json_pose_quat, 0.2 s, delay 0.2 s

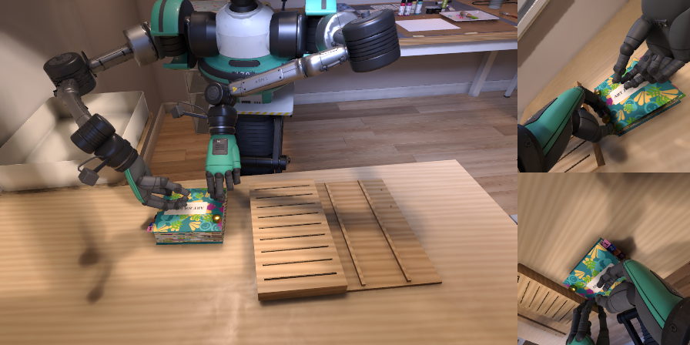R 506 -92 82, -15 92 -35, 6 -35 -94, 11, tips 15 34 125, 23 60 125, 6 60 125, -10 40 66, -21 39 60. L 457 -19 61, 0 0 -100, -99 -11 0, 17, tips 15 -30 125, 24 -62 126, 6 -63 125, -10 -40 66, -21 -39 59. Base. Camera 990 154 570, -76 -11 -64, -12 99 -3
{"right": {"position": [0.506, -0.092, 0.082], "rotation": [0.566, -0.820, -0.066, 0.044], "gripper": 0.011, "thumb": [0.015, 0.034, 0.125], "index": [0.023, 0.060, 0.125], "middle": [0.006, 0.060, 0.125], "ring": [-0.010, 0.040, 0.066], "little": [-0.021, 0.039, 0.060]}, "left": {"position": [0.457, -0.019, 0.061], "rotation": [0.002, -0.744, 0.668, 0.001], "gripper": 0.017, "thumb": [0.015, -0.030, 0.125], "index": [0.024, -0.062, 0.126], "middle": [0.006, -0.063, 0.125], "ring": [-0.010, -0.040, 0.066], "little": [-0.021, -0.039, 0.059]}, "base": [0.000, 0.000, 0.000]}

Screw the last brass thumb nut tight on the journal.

{"right": {"position": [0.506, -0.093, 0.077], "rotation": [0.571, -0.817, -0.064, 0.046], "gripper": 0.015, "thumb": [0.015, 0.034, 0.124], "middle": [0.006, 0.066, 0.126]}, "left": {"position": [0.460, -0.018, 0.059], "rotation": [0.001, -0.744, 0.668, 0.001], "gripper": 0.000, "thumb": [0.015, -0.035, 0.124], "index": [0.024, -0.056, 0.126], "middle": [0.006, -0.059, 0.125], "ring": [-0.010, -0.040, 0.065]}}
